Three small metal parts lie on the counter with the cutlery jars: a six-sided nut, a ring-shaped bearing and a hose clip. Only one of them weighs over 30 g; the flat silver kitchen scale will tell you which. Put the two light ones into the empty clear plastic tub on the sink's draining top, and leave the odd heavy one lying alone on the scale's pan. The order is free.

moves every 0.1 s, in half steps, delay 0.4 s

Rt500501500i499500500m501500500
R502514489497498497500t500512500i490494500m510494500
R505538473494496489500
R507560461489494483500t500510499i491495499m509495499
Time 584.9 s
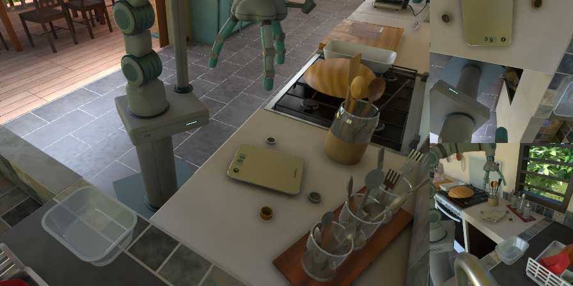C540 R523573411499600491424493435184t500394679i591553679m409553679e445522487

R506570455483490477500t500507499i491495499m509495499
R508574452477488474500t500506500i490494500m510494500
R507576450476488475500t500506500i490494500m510494500
R508578448480488480500t500506500i489494500m511494500
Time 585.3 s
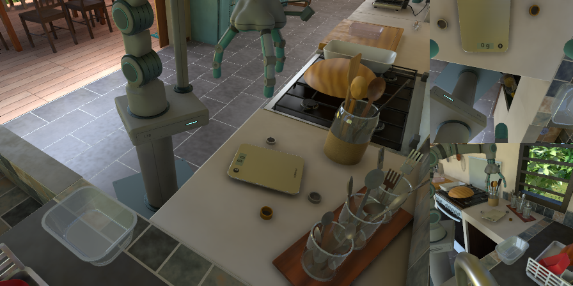C540 R525581406507599486425496434167t500407679i581547679m419547679e442522488

R509580445482488487500t500507500i490494500m510494500
R511582444486488497500t500508500i490494500m510494500
R511582444493488503500t500509500i490494500m510494500
R511584444497488508500t500509500i490494500m510494500
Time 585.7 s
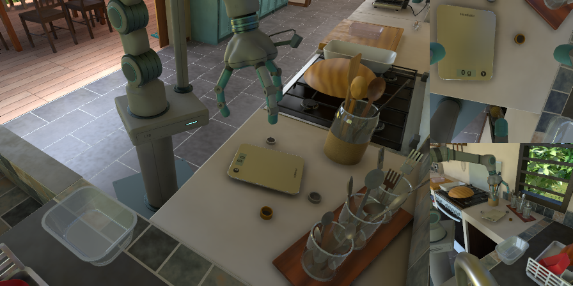C540 R527597394525593473431497428143t500415679i569540679m431540679e437522492

R513584444501490513500t500509500i490494500m510494500
R514584448505490513500t500509500i490494500m510494500
R511584449507490512500t500509500i490494500m510494500
R508578459508492510500t500512500i490494500m510494500
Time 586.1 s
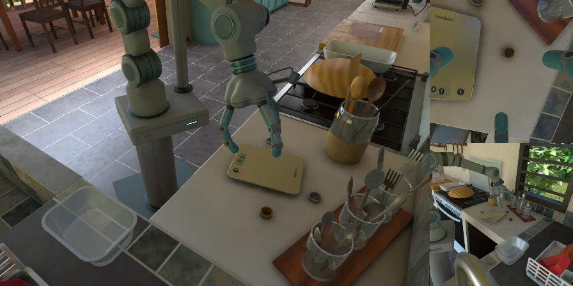C540 R529616381526592470438492422117t500425679i556532679m444533679e445525483

R506568472505494509500t500512500i489494500m511494500
R504542483502496506500t500512500i489494500m511494500
R502516493t500512500i489494500m511494500
Rt500512500i495497500m505497500
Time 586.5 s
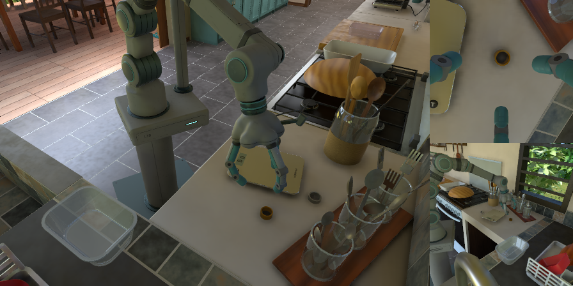C540 R532635371519596477445491417091t500437679i545526679m455526679e459531469

R500500500t500512500i495497500m505497500
Rt500512500
Rt500503499i493496498m507496498
Rt500501500i499499500m501499500
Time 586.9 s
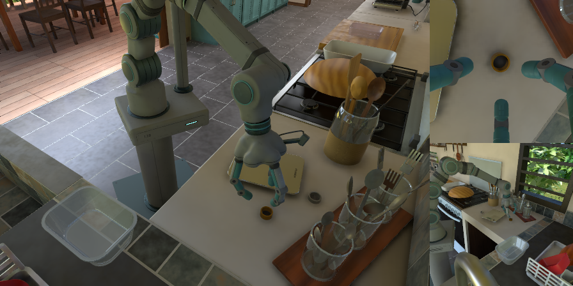C540 R532640369517596478447490416062t500453679i533519679m467519679e462534465

R505510496506500504500t500505499i494497498m506497498
R513526489515500511500t500513496i487493494m513493494
R517538483522500517500t500503501i502501501m498501501
R515542484524500519500
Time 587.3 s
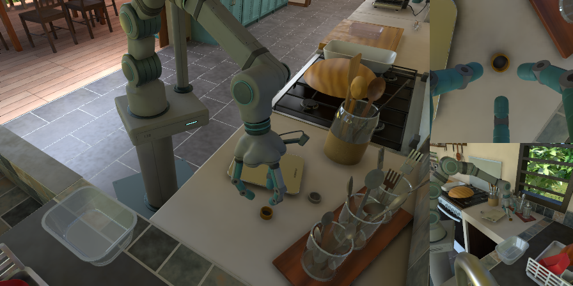C540 R532640369517596478447490416049t500461678i528516678m472516678e462534465

R511542489521500516500
R506542493515500511500t500498500
R501534497507500506500
R500526500
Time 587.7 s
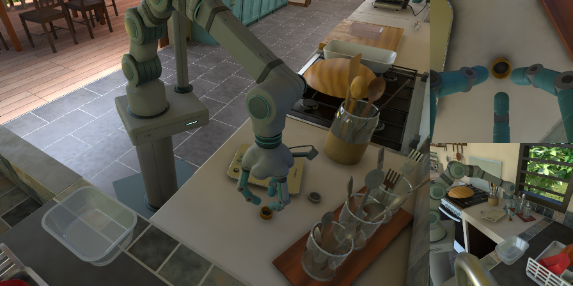C540 R535648366506600493447497415042t500467679i526515678m474515678e473544454

R500514500500500500500
hold
Ri501501500
Rm499501500
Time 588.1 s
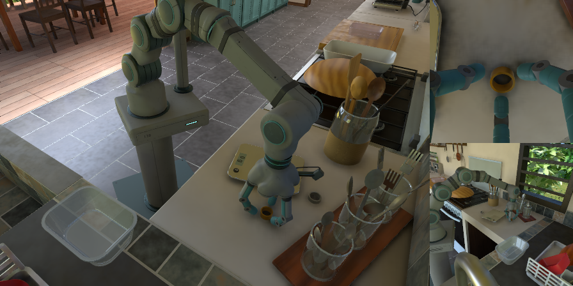C540 R535655366500600500448500415049t500465679i529517679m471517679e478550449

Ri499500500m501500500
Rt500504500i496498500m504498500
R501500502
Rt500504500i496498500m504498500
Rt500504500i496498500m504498500
Rt500504500i496498500m504498500
Rt500504500i496498500m504498500
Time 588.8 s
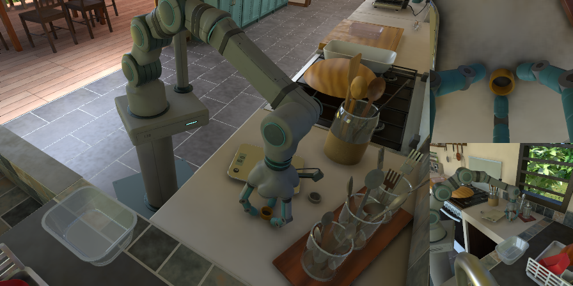C540 R535656366500600500448500415043t500468679i527515679m473516679e478550449

Rt500504500i496498500m504498500
Rt500504500i496498500m504497500
Rt500504501i500500499m501500500
Rt500504500i500500499m500500499
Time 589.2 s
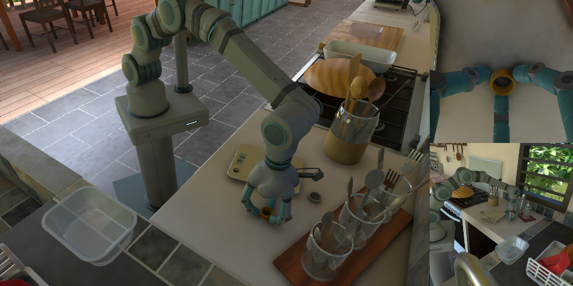C540 R535656366500600500448500415034t500473679i523513679m477513679e478550449

Rt500501499i495497498m505498498
Rt500503497i490494496m509495496
Rt500506496i487493494m513493494
R500492500i489495495
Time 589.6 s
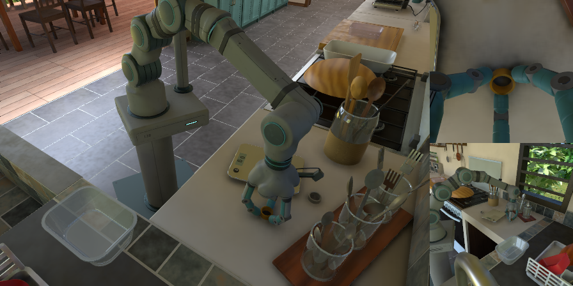C540 R535656366500600500448500415031t500477679i523513679m478513679e478550449

R500478500t500507497m511495495
R501456504496498495500
R501440515488496490500i491495496
R503436531481494484500
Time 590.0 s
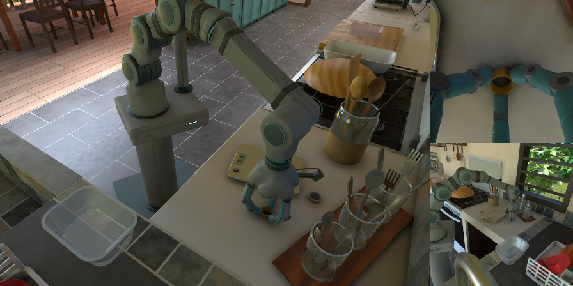C540 R535655366500600500448500415027t500477678i520512678m479511678e478550449

R507448547478494483500
R512462560478492481500
R514474572480490480500
R515484580487490488500
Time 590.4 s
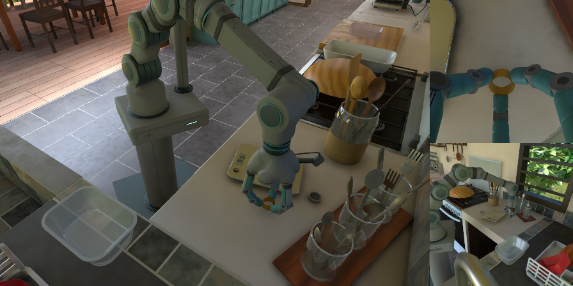C540 R536644369507599492450496414027t500477678i520512678m479511679e471541457

R519494585499490498500
R520502582512488508500
R519506574520490518500
R518518566522492524500
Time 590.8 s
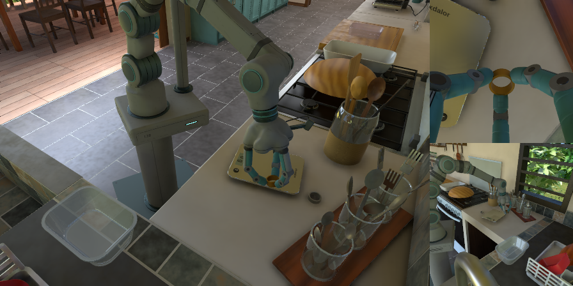C540 R540638384521595478455489411027t500477678i520512678m479511679e459530474

R518534559523492526500
R514542544519494521500i491494495m512496495
R508542522511496513500
R502536506507498506500
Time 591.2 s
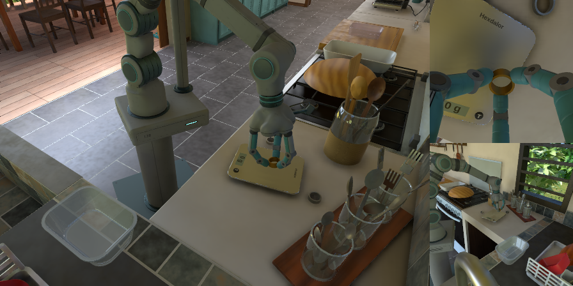C540 R544640401511599490463495407027t500477678i520512678m479511679e463531476

R498526501
R500514500
hold
hold
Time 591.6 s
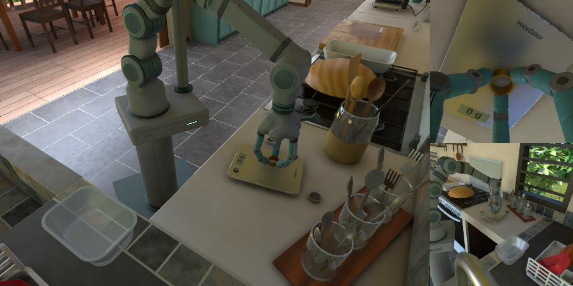C540 R546649408500600500466500406027t500477678i520511678m479511679e471536472

hold
hold
R500500500t500505498i493495497m509497496
R500502500t500502499i498498499m503499499
R500500500t500499500i501501500m499501500
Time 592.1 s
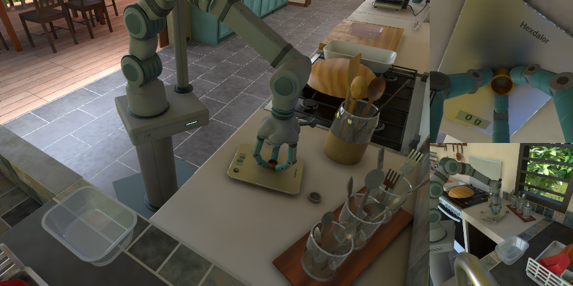C540 R546651408500600500466500406027t500477678i520511678m479511679e472536472

Rt500497500i502502500m497502500
R500494500t500495500i504503500m496502500
R500494500t500491500i508505500m492505500
R500496500i507504500m494504500
hold
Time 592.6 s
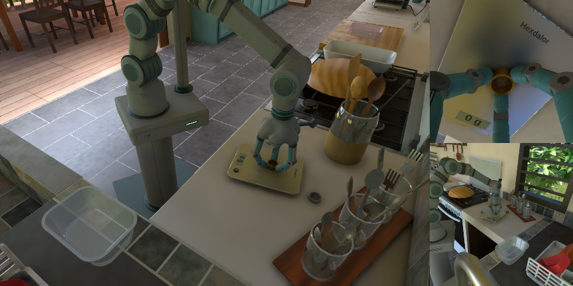C540 R546651408500600500466500406030t500476678i522513679m478512679e472536471

Rt500498501
hold
R500496500
R500484500
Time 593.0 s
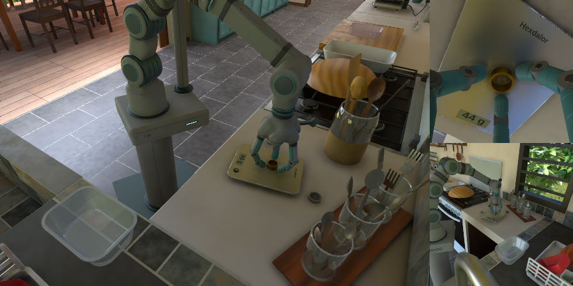C540 R546650408500600500466500406047t500467678i529517679m471516679e471536472

R500468504499500498500
R499458530494506489500
R497458559488514481500
R496468581489520476500
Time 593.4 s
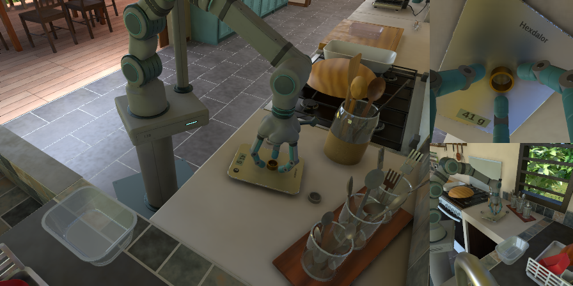C540 R546649408500600500466500406048t500466679i530517679m471517679e471536472

R497484593493522475500
R498496601496524474500
R498500603500524477500e426478543
R498504591504518488500
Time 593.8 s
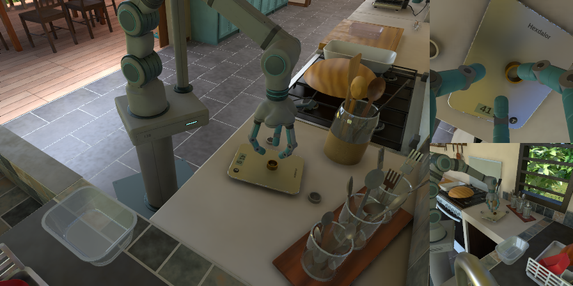C540 R546640419513599493457499410048t500466679i530517679m471517679e458528483

R500504573506512498500
R500502540504506500500
R501498513503502501500
hold
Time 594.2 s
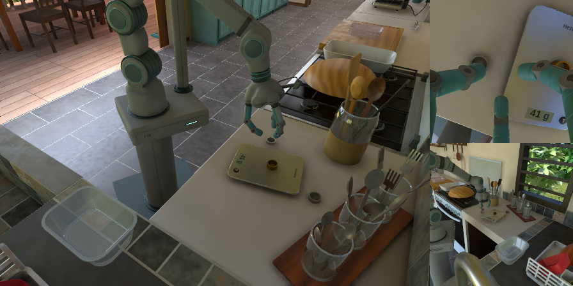C540 R546640440526596488443505418048t500466679i530517679m471517679e442524492

R499500498
hold
hold
R513514495506500511500
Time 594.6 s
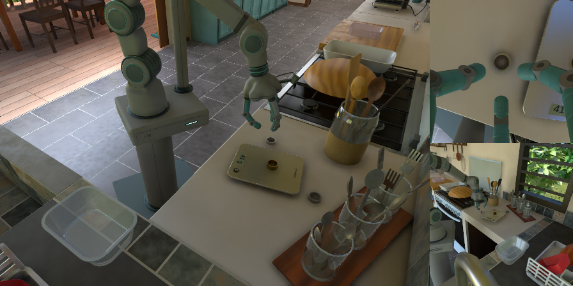C540 R546640446525596488440506420048t500466679i530517679m471517679e441524493

R524530491510500522500
R524540491512500527500
R521538492512500527500
R513540495508500522500
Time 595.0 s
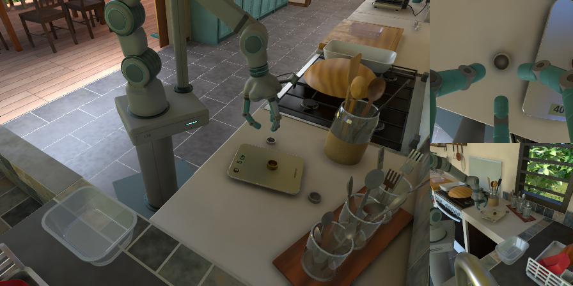C540 R547641445522597490440506420048t500466679i530517679m471517679e445524492

R506538498505500513500
R502532499502500506500
R499522498
R500510500
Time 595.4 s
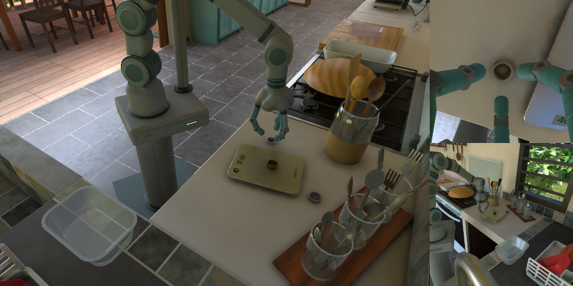C540 R551650444503600499439501421048t500466679i530517679m471517679e464529486

hold
hold
hold
R500500500t500506500i496497500m505498500
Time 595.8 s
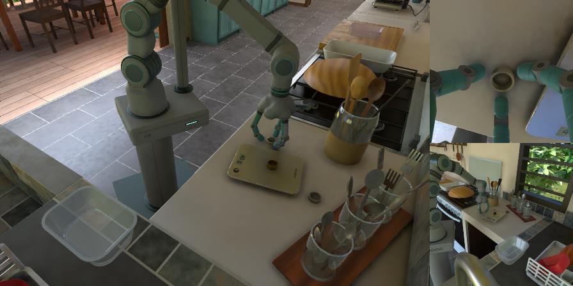C540 R551655444500600500439500421048t500466679i530517679m471517679e468531485

R500502500
Rt500506500i496498500m505497500
Rt500506500i495498500m505497500
Rt500506500i495498500m504497500
Rt500506500i495497500m505497500
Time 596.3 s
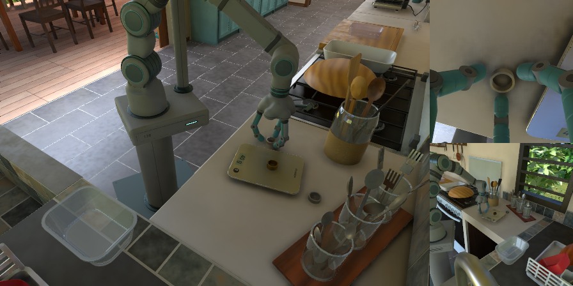C540 R551656444500600500439500421041t500470679i527515679m474515679e468531485

Rt500506500i495497500m505497500
Rt500503498i497498498m503498498
Rt500506497i493496496m507496496
Rt500509495i489494494m511493493
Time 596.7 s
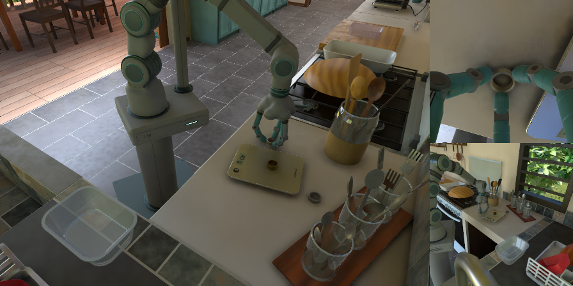C540 R551655444500600500439500421031t500476680i523513679m478513679e468531485

hold
hold
R500484500t500508496
R497466499499500498500
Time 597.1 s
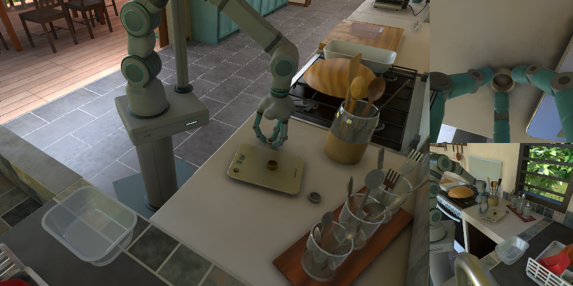C540 R551656444500600500439500421029t500477679i522513679m479512679e468531485

R486446490496504489500
R470434482490508480500
R454440470488510473500
R440456461485512471500
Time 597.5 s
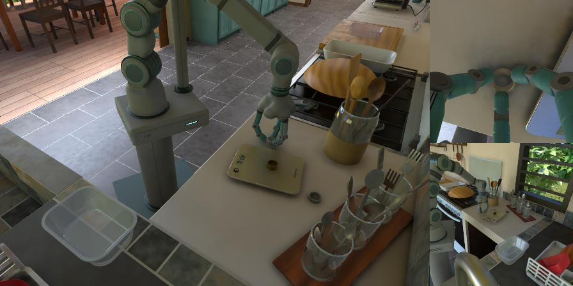C540 R551652444501600500439500421028t500478679i522513679m479512679e466530486

R430468456483512472500
R426474451481514473500
R422482446485516482500
R417486444490518491500
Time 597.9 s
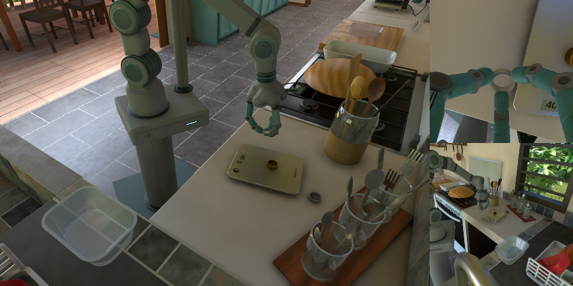C540 R542640437519598490434505425028t500478679i522513679m479512679e444524491

R415488440495518498500
R415490438497520503500
R415490438498522505500
R415490438498522505500
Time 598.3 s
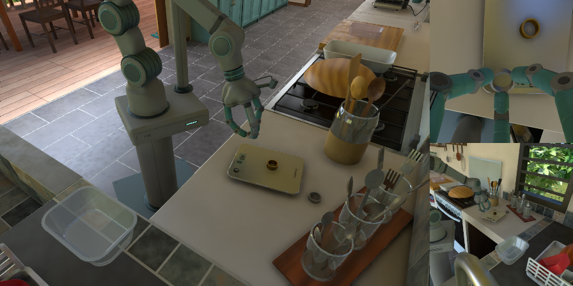C540 R525635425532592477427508433028t500478679i522513679m479512679e424524499

R414492436498522505500
R416490436498522505500
R416490438498522505500
R415490438498522505500
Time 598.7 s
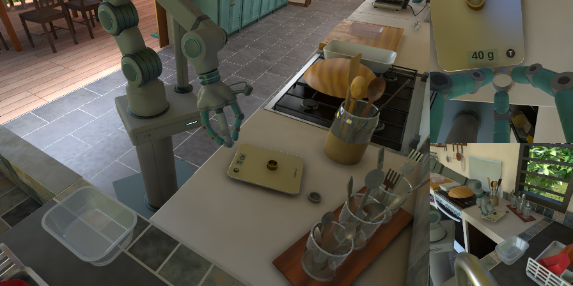C540 R505633412527592471417507445028t500478679i522513679m479512679e420525505

R414492436498524505500
R416490436497524503500
R416490436497522503500
R416490436498522505500
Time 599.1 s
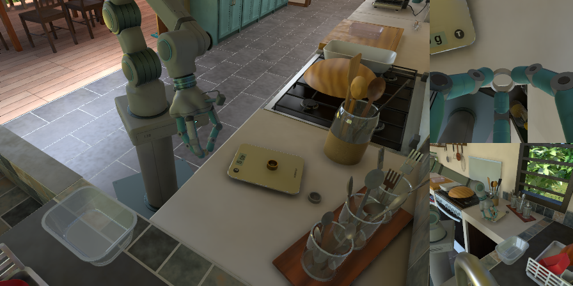C540 R486631398520592466409505459028t500478679i522513679m479512679e422525507

R416492436498522505500
R414492436498520505500
R414490436498520505500
R416490436500520506500
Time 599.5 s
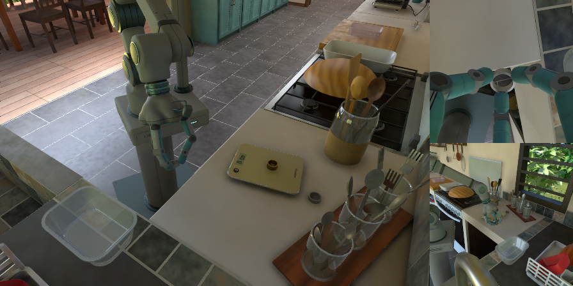C540 R467629384513592462403503475028t500478679i522513679m479512679e427524505

R418492435503520514500
R417494433507520519500
R417496433510520520500
R418498435510518520500
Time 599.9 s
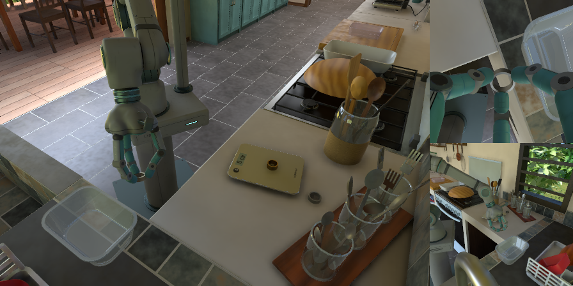C540 R447627371505592461401501489028t500478679i522513679m479512679e432523497

R430506445508516516500
R448514458506512511500
R471510475
hold
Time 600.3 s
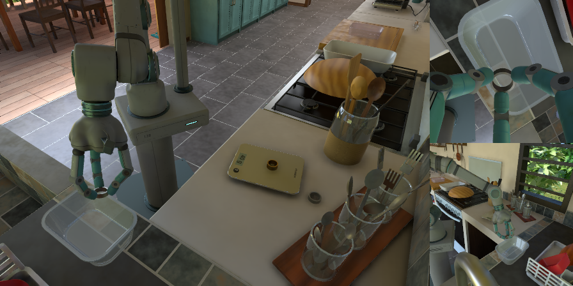C540 R428626357488594468401488503028t500478679i522513679m479512679e435524481

hold
R500500500
R500506500
R500532500t500507497i489495494m510494495
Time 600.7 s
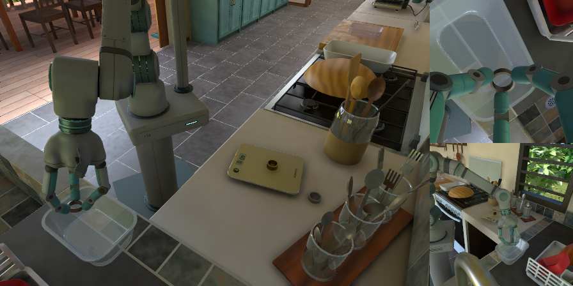C540 R420628351482594471402484508028t500478679i522513679m479512679e435526473

R501562497
R501578497
R499580498
R500566500
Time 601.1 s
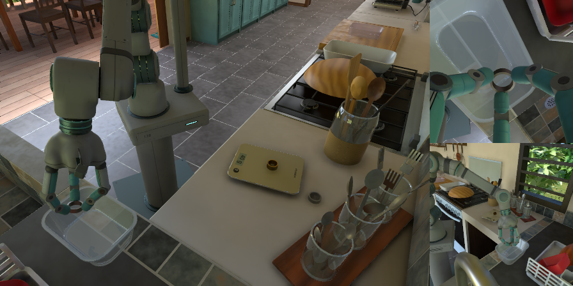C540 R420631351482594471402483508028t500478679i521513679m479512679e435527472

R501548502
R500530500
R500520500
R500508500
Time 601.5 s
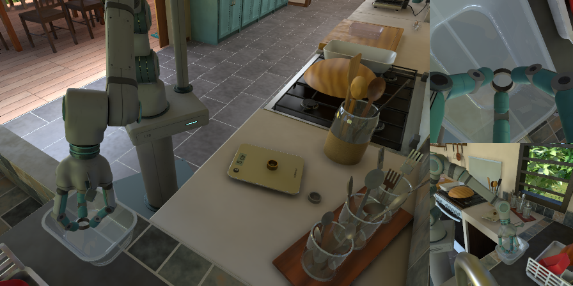C540 R420648351482594472402483508028t500478679i521513678m479512679e436530465

hold
R500500500
hold
Rt500506497i492496496m508496496
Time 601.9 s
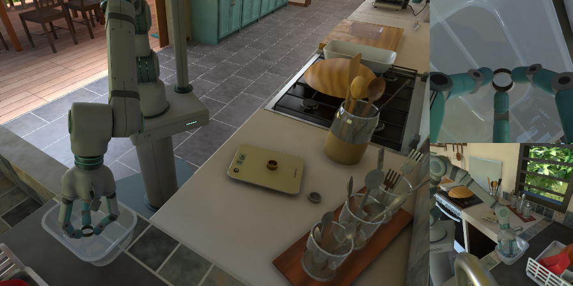C540 R420653351482594471402483508028t500478679i521513678m479512679e437531463

Rt500502499i497499499m503498499
R500500500t500499500i501501500m499500500
Rt500497500i503502500m497501500
Rt500495500i504502500m496502500
hold
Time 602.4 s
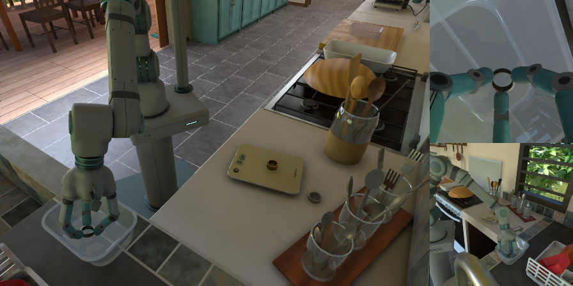C540 R420653351482594471402483508029t500477679i521513678m479512679e437531463

Rt500496500i501500500
Rm499501500
Rt500498500
R500498500
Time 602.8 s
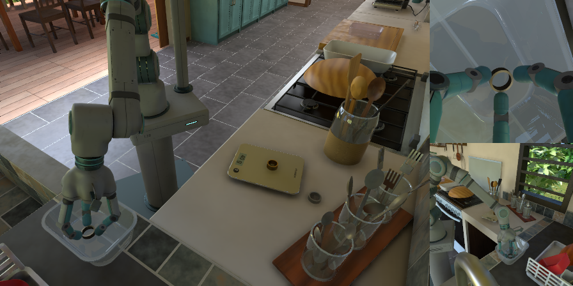C540 R420653351482594471402483508037t500473679i525515679m475514679e437531463

R500486500
R500468500
R500444500
R504424500500498500500
R526420505497490497500i501500500
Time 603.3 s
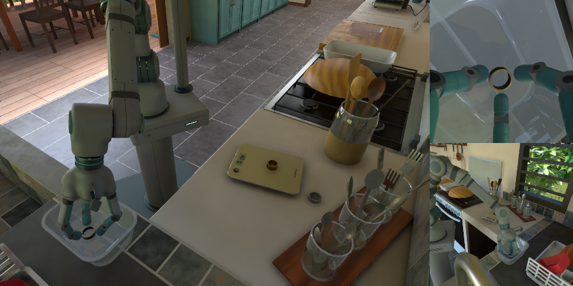C540 R420652351482594471402483508039t500470679i525515679m474515679e437531464

R550428513493482494500
R572450520492476490500
R589470522491472486500
R597488523490470485500
